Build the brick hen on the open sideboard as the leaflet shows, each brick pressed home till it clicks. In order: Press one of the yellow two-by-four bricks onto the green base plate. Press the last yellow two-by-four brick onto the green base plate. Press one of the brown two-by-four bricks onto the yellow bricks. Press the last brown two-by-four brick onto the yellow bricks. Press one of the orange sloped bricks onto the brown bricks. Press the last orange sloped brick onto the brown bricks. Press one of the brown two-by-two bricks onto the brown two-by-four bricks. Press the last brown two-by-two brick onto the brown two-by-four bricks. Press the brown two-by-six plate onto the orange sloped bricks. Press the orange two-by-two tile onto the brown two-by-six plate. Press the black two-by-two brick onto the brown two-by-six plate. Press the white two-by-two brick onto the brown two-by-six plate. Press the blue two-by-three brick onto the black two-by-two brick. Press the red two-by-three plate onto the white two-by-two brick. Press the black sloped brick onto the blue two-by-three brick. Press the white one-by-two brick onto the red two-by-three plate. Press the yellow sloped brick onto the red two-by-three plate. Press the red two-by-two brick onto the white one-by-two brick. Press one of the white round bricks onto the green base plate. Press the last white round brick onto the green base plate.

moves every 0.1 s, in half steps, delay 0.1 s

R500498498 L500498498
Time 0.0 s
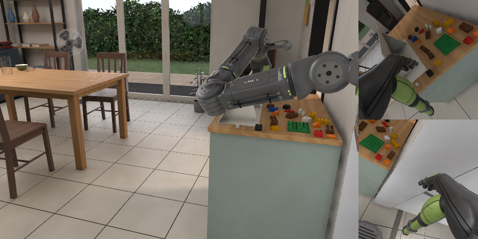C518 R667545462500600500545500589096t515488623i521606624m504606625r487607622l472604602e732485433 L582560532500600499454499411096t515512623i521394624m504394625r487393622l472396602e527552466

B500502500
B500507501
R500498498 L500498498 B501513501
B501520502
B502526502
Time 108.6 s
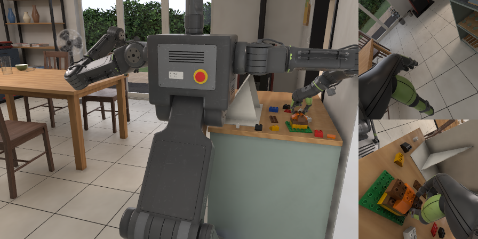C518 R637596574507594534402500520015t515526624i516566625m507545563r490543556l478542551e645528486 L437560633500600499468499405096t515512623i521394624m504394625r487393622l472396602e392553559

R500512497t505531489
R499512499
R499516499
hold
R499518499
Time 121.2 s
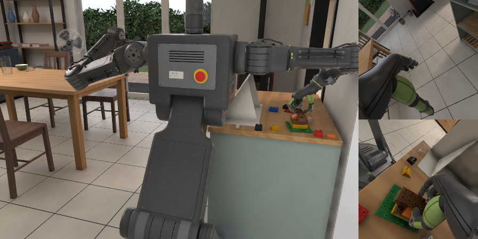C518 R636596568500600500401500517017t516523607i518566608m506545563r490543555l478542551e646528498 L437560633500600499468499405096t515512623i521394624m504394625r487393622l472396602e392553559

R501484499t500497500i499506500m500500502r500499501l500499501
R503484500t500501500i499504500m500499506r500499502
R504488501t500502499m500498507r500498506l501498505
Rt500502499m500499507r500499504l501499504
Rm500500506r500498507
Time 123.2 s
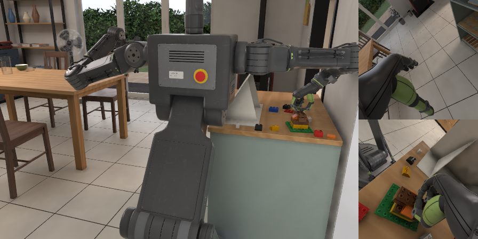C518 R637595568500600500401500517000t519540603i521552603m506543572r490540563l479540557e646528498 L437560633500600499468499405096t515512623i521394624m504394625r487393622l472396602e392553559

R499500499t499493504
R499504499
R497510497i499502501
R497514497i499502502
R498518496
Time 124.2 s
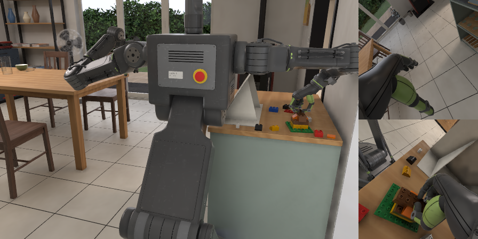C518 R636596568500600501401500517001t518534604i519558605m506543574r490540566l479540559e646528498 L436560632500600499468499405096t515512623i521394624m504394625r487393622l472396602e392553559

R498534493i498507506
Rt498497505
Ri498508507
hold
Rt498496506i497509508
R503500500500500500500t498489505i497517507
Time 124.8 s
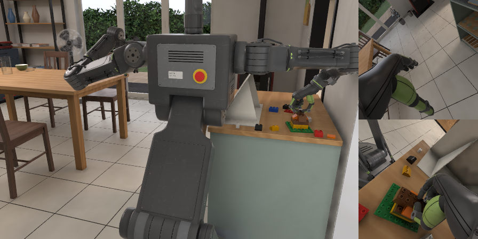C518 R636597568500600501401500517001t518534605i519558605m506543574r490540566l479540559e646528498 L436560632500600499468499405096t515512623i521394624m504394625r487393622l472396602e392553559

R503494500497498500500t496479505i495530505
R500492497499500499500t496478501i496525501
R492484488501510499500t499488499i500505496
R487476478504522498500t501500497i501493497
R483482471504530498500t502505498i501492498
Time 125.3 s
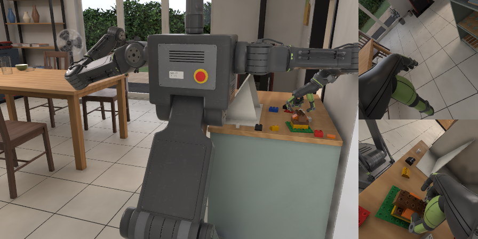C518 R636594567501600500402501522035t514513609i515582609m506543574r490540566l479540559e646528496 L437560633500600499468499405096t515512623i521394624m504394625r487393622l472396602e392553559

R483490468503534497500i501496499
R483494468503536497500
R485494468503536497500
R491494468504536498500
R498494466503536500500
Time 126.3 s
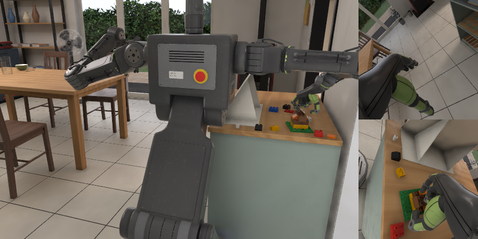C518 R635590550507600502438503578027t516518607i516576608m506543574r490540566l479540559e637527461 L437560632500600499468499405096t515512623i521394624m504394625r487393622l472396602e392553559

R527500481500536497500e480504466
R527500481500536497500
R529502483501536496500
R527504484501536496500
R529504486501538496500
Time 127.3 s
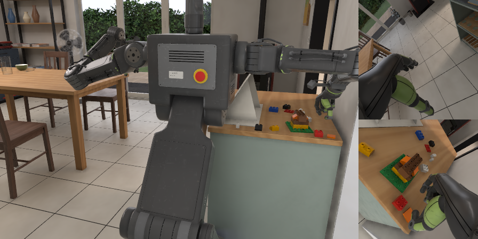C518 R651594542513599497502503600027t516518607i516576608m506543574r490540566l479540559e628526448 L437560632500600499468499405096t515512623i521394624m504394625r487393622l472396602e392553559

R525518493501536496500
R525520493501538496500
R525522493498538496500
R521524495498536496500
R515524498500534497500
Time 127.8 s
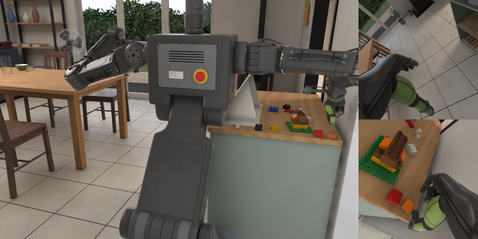C518 R658600539515599492536502593027t516518607i516576608m506543574r490540566l479540559e629527449 L437560632500600499468499405096t515512623i521394624m504394625r487393622l472396602e392553559

R508516499500522497500
R503504500
hold
hold
R499524501
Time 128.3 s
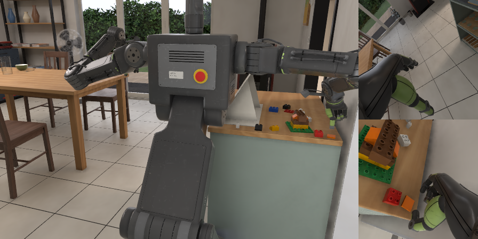C518 R660603539515598491548501588027t516518607i516576608m506543574r490540566l479540559e630529451 L437560632500600499468499405096t515512623i521394624m504394625r487393622l472396602e392553559

R500546503503500500500
R501550501e509510516
R500538500e506512511
R500520500500498500500
hold
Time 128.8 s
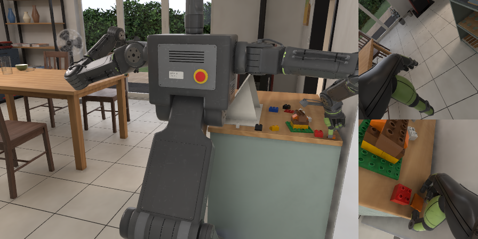C518 R660613539515598492548500588027t516518607i516576608m506543574r490540566l479540559e632530454 L437560632500600499468499405096t515512623i521394624m504394625r487393622l472396602e392553559

hold
hold
R500500500
R500502500
R500504500
R500504500
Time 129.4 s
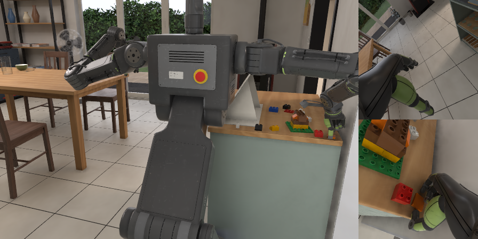C518 R660613539515598492547500588027t516518607i516576608m506543574r490540566l479540559e632530454 L437560632500600499468499405096t515512623i521394624m504394625r487393622l472396602e392553559

hold
R500502500
hold
R500502500
hold
hold
R500502500t501505500i500495501
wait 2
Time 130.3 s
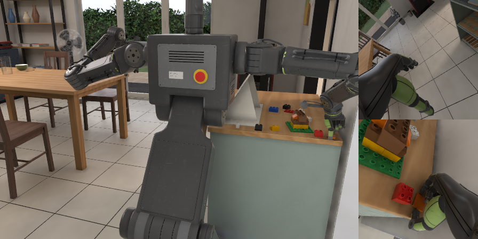C518 R660614539516598492547499588024t516520607i516574607m506543574r490540566l479540559e633530454 L437560632500600499468499405096t515512623i521394624m504394625r487393622l472396602e392553559

Ri500495500
Ri500495500
Rt500498499i501495500
Rt499496499i500495500
Ri500496501
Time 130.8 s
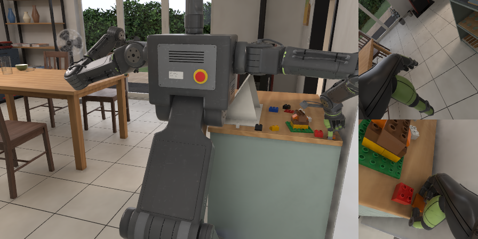C518 R660614539516598492547499588018t517522606i517567607m506543574r490540566l479540559e633530454 L437560632500600499468499405096t515512623i521394624m504394625r487393622l472396602e392553559

Ri501496500
Ri500496501
Rt500499501i500495501
Ri500496501
Rt500501500i500499499
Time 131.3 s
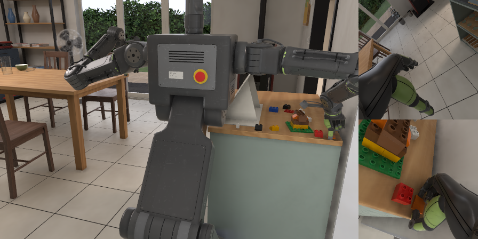C518 R660614539516598492547499588019t516518606i518562608m506543574r490540566l479540559e633530454 L437560632500600499468499405096t515512623i521394624m504394625r487393622l472396602e392553559

R500504497t501505499i501498498m500500498r500501498l500500498
Rt501507498i501496497m500500497r500500497
Rm500500497l501500497
Rt500504499m500500497r500500497
R501502501m500500497r500500497l501501498
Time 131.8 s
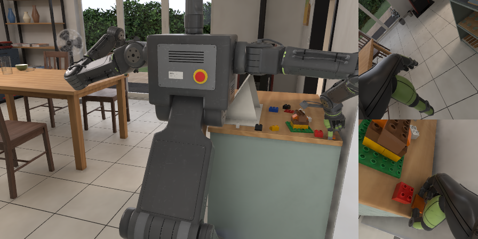C518 R660614539516598492547500588017t517522607i518564607m506543571r490540563l479540557e633530454 L437560632500600499468499405096t515512623i521394624m504394625r487393622l472396602e392553559

Rm500500497l500500498
Rm500500497r500500497l500500498
hold
R500488503500502500500m500500497r500501497l500501498
R499466504500506500500
R496452507500514500500t499501498i501494498m500500497l500501498
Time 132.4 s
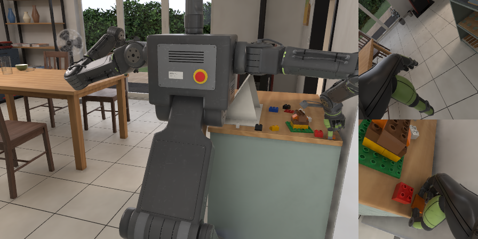C518 R660613539515598492548500588017t517522607i518564608m506543567r491540559l479540554e632530454 L437560632500600499468499405096t515512623i521394624m504394625r487393622l472396602e392553559

R491452513500524500500t499499499i501496499m500501498r499501499
R488458519500532500500i500497499m500501500r499502500
R487460523500536500500r499501501l500500501
R484462524500536500500m500500502
R483466525499536499500t500501499
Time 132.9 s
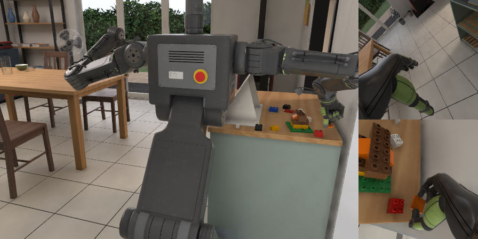C518 R657601543513599489567500574018t516520607i518563607m506544564r490542557l478541552e634531456 L437560632500600499468499405096t515512623i521394624m504394625r487393622l472396602e392553559

R482470527497536500500r500500501l501500501
R481472531499536501500m500500501
R479476532500534500500
R475482534499534499500
R474486536499536499500
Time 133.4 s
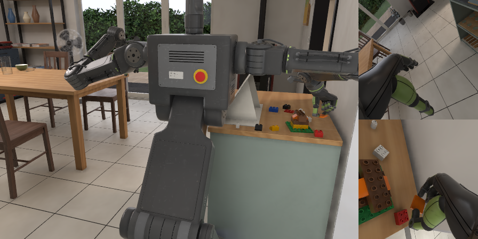C518 R652594550508599485588500548018t516520606i518563608m506544566r490542559l479541553e641529471 L437560632500600499468499405096t515512623i521394624m504394625r487393622l472396602e392553559

R477488535499536499500
R475490534500536500500
R474492536500536500500t500502499i501496499e507482586
R474494536500534500500e504484583
R477494535500534500500e498488581
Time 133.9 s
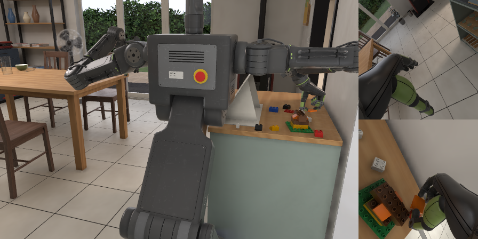C518 R644591560503599483599500516018t516520606i518563608m506544566r490542559l479541553e646526494 L437560633500600499468499405096t515512623i521394624m504394625r487393622l472396602e392552559

R476500533499534501500e495492575
R478506528500534500500
R486508519500526500500
R493504507500512500500t499503499
Rt499502499
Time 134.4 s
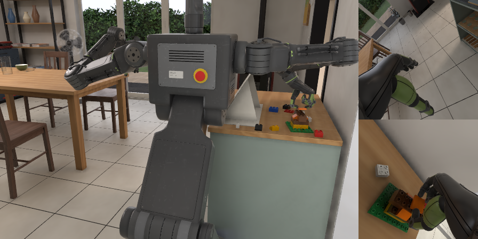C518 R638592568498598483599500486018t516521607i518563608m506544566r490542559l479541553e644524512 L437560633500600499468499405096t515512623i521394624m504394625r487393622l472396602e392552559

hold
R501498496500500500500t500501499
R501502499500504500500
R503506497500510500500
R501508496500508500500
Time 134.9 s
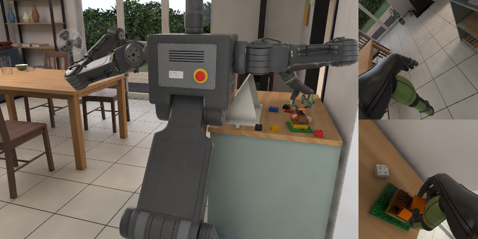C518 R638592568497598483599500483018t516521607i518563608m506544566r490542559l479541553e644524513 L437560633500600499468499405096t515512623i521394624m504394625r487393622l472396602e392553559

R500510497500504500500
hold
R500502497
hold
hold
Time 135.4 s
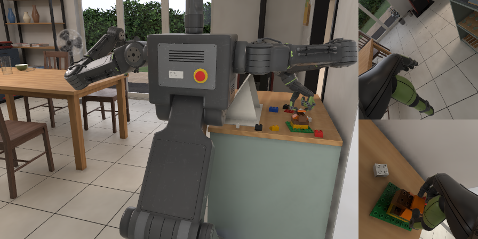C518 R638594568497598483598500479018t516521607i518563608m506544566r490542559l479541553e644525514 L437560633500600499468499405096t515512623i521394624m504394625r487393622l472396602e392553559

hold
R500498500500502500500
R499496501
R499496501500502500500
hold
hold
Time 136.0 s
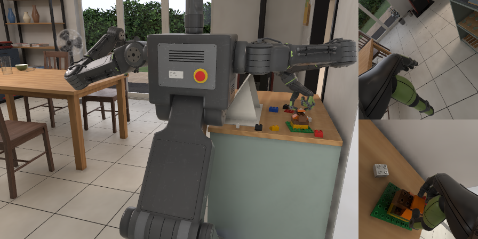C518 R638594568496598483597500478018t516521607i518563608m506544566r490542559l479541553e644525515 L437560633500600499468499405096t515512623i521394624m504394625r487393622l472396602e392553559

hold
hold
hold
R500500497
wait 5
R501500499
R501504499
R500508497
R498510496
R498512496
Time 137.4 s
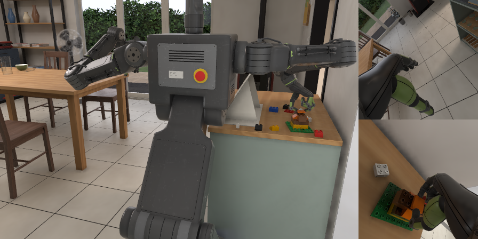C518 R638595568496598483597500478018t516521606i518563608m506544566r490542559l479541553e644525515 L437560633500600499468499405096t515512623i521394624m504394625r487393622l472396602e392553559

R501496499t501502500i501494498
Rm500500499r500500499
R501496499l500500499
hold
hold
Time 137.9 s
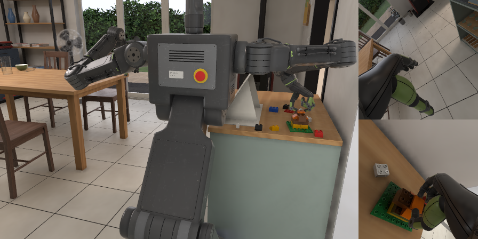C518 R638595568496598483597500478018t517521607i518563608m506544566r490542559l479541553e644525515 L437560633500600499468499405096t515512623i521394624m504394625r487393622l472396602e392553559

hold
Rt499501499i500498499
R500496497t499500500i500499500
Rt500498500i500502500
R501494499t499496500i500505500
R500490500t500495500
R499488499t500500499i499508499m500499504r500500502l500499502
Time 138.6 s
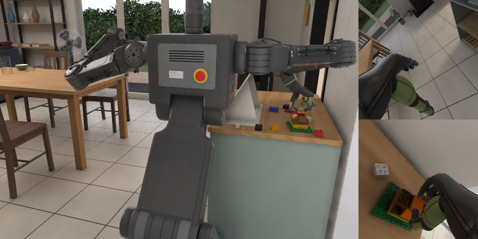C518 R638595568496598483597500478020t517519607i518565608m506544565r490542558l478541553e644525514 L437560633500600499468499405096t515512623i521394624m504394625r487393622l472396602e392553559

R493490496t501504499m500500506r500500504l501498503
R491494495t500505499m500500506l501498506
R493496496i499501500m500500505r500500503
Rr500500502l500500503
Rm500500502r500500502
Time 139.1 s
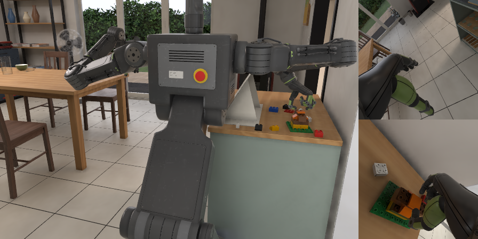C518 R637593568496598483597500478022t517521606i517572608m506544572r490542562l479539558e644525514 L437560633500600499468499405096t515512623i521394624m504394625r487393622l472396602e392553559

Rl500500501
R501498499503500500500t501506500i501494500r500498503
R501498499507500498500t501508500i501495500
R500498497513500498500t501506499i501494498m500500499r500499500l500501499
R500500494515500498500t500501500i500496500m500500501r500500501l501500500
R500500494515500498500t500505500i500495500r500501500
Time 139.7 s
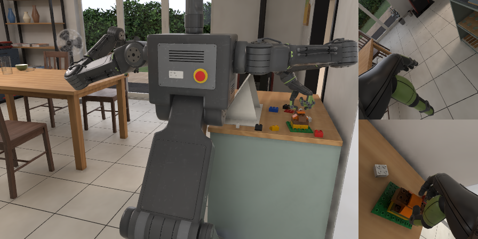C518 R637593568497599488597500478012t517528606i518567607m506544574r490540566l478539559e644525512 L437560633500600499468499405096t515512623i521394624m504394625r487393622l472396602e392553559

R500500494515500498500t500504500m500500501r500500501
R498502496514500496500t500502500i500496500
R500506497510500498500t500501500
R500510497t500501500i500499500
Rt501507496i502492496m500500498r500500498l500501499
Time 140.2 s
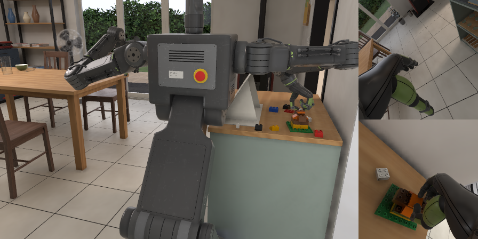C518 R637594568500600500597500478006t517531606i518561608m506543574r490540566l479539559e645526507 L437560633500600499468499405096t515512623i521394624m504394625r487393622l472396602e392553559

Rt500501500i500499500m499500500r500500499l500501500
Rt501504498i501495498m500500499r500500499l500500499
Rt500498502i499504502m500500501r500500501l500500501
R501500499
R501504499l500500501
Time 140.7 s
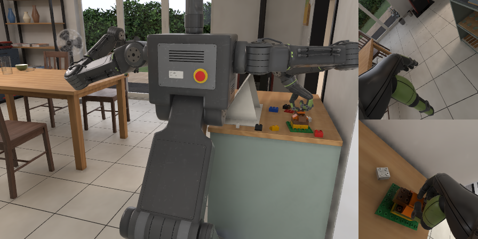C518 R637595567499600501597501478000t518536605i519557606m506543574r490540565l479539559e645526507 L437560633500600499468499405096t515512623i521394624m504394625r487393622l472396602e392553559

R500510497
R498514496t500499501i499502502
R498520496i499502502
R498522496t500498502
R497526495t500497502i499502503
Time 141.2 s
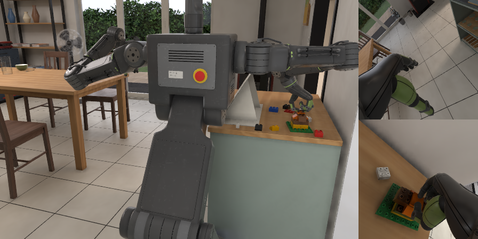C518 R636596568500600501597500478002t518535605i518560606m506543574r490540566l479539560e645527507 L436560633500600499468499405096t515512623i521394624m504394625r487393622l472396602e392552559

R497528495i499502504
R498530493
R498532493t500500501i499501502
Rt500503500i500499501m500500498r500500498l500500498
Rt501506499i501496500m500500497r500500497l501500497
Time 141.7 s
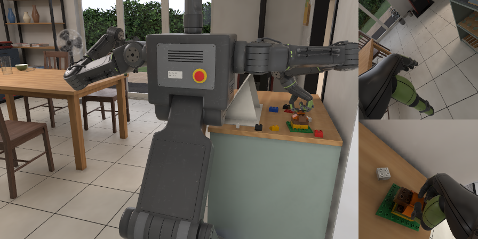C518 R636596568501600502597499478002t518535604i518560605m506543574r490540566l479539560e645527507 L436560632500600499468499405096t515512623i521394624m504394625r487393622l472396602e392553559

Rt501507499i501494500
R497530495t501507499i501494500m500500497r500500497l501501497
Rt501503501i500497502m500500497r500500497
R504500501499500501500t500500502i499500503r500500498l500500498
R501492501497500503500t500497503i499502504m500499500r499500500l501500500
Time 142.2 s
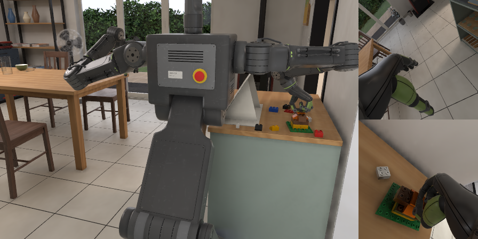C518 R636597567501600502597499477000t518542601i520555601m506544570r490540562l479540556e645527507 L436560632500600499468499405096t515512623i521394624m504394625r487393622l472396602e392552559

R500486500t499491505i498507504m500500502r500500502l501499502
R499470499t499489504i498509504m500500505l500499504
R500460497t500490504i499508503r500500502
R500470497t500494501m500500502r500500502
Rt500498499m500500501r500500502l500500501
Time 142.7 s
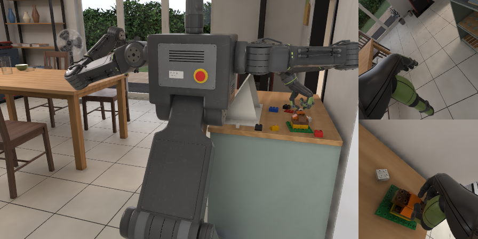C518 R636591568500600501597500477006t517532607i518563608m506543573r490540563l479539558e645526506 L437560633500600499468499405096t515512623i521394624m504394625r487393622l472396602e392552559

Rt500499499r500500502
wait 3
Rt500499501i499501502
Rt501493509i498509511
Rt501478517i497524517
Rt500469516i498533513
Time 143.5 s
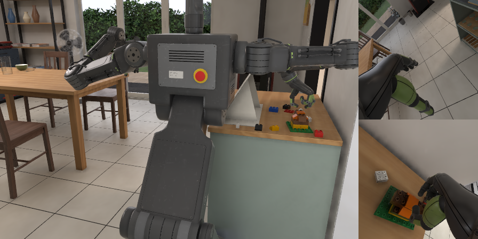C518 R636590567500600501597500477016t518526611i516570615m506543574r490540566l479539559e645526506 L437560633500600499468499405096t515512623i521394624m504394625r487393622l472396602e392552559

Rt500470509i500527505
Rt498478501i501515500
Rt497489499i500508499
Rt497495498i500504499
hold
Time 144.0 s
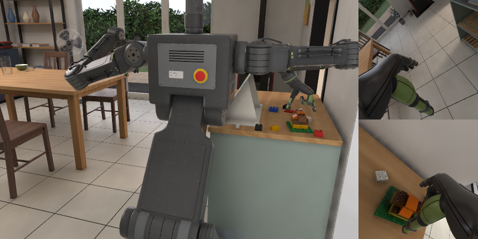C518 R636590567500600501597500477069t516489624i515604624m506543574r490540566l479539559e645526506 L437560633500600499468499405096t515512623i521394624m504394625r487393622l472396602e392552559

Rt499501500i500499500
R503500518500492500500t500517501i500488501
R507502546504482498500
R513504573510474498500t500515501i500490500
R517506590513468501500t500513500i500490499e492494536
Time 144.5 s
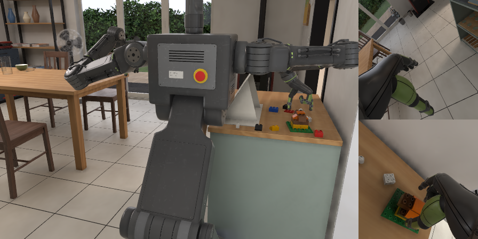C518 R637590574500600503599500486049t515504624i515592626m506543574r490540566l479539559e645526508 L437560633500600499468499405096t515512623i521394624m504394625r487393622l472396602e392553559

R519506599513464501500t500507500i500488500
R519506602514464499500t500507500i500489500
R519506599516464500500t500507499i500495500
R519506599514464502500t501521497i501483498m500500498r500501498l500501498
R520504601514464502500t500504500i500493500m500501500r500501500l501500500e490504539
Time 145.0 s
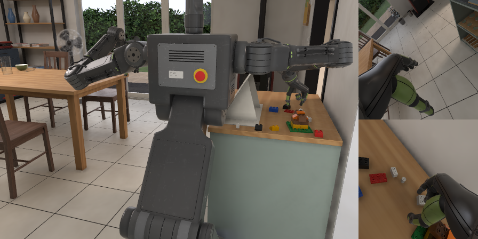C518 R642593602497599514598501519030t515516624i515579625m506543574r490540566l479539559e643526518 L437560633500600499468499405096t515512623i521394624m504394625r487393622l472396602e392553559

R520506601514462505500t501514498i502483497m500500498r500500498l500500498e487502539
R519504602514462505500t499489502i499509501m500500501r500500501l500500501
R519504599514464505500l500500501
R519504599513464506500
R520506598513466506500t500495500r500500501
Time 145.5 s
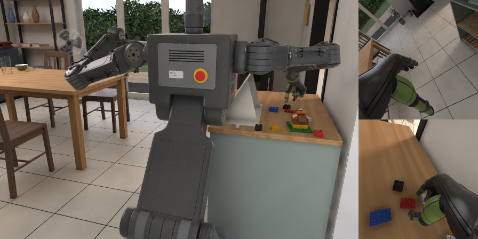C518 R647595630486597521586501551028t515517625i515577625m506543574r490541565l479539559e639529530 L437560633500600499468499405096t515512623i521394624m504394625r487393622l472396602e392553559

R518510585512470505500
R514516563509474505500
R508514536507484504500
R505506512504494501500
hold
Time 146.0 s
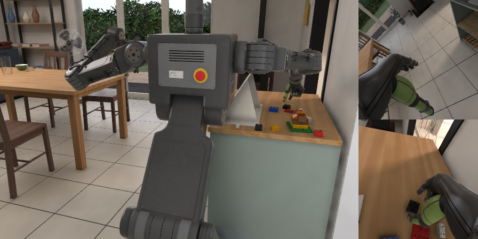C518 R650599648476594523572501569031t515515625i515579625m506543574r490540566l479539559e630536545 L437561633500600499468499405096t515512623i521394624m504394625r487393622l472396602e392553559

hold
R499502499
R498522496503500500500
R500542494503502500500e495516503
R501546496
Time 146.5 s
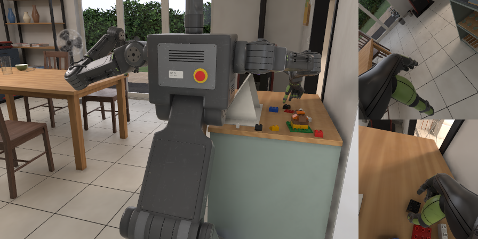C518 R650602647476594525572500569031t515515625i515579625m506543574r490540566l479539559e629538545 L437561633500600499468499405096t515512623i521394624m504394625r487393622l472396602e392553559

R500534497
R501520496
hold
hold
hold
Rt500514500i500488500
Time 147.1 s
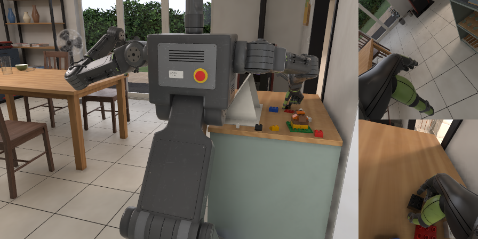C518 R650609647477594525573500569031t515515625i515579625m506543574r490540566l479539559e628541546 L437560633500600499468499405096t515512623i521394624m504394625r487393622l472396602e392553559

hold
Rt500513500i500487500
Rt500502499i500496499
Rt501508497i502489497m500500499r500500498l500500499
Rt502517495i503482495m500500497r500500497l501500497
